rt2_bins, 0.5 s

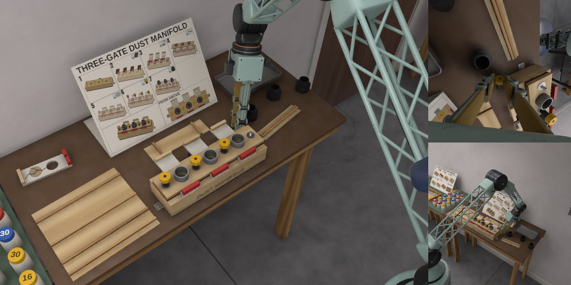R 793 -104 35, -26 29 -92, -84 39 36, 31. Camera 69 573 1117, 50 -40 -77, -61 -79 1

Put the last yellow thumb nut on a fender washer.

0 136 119 168 112 133 130 224
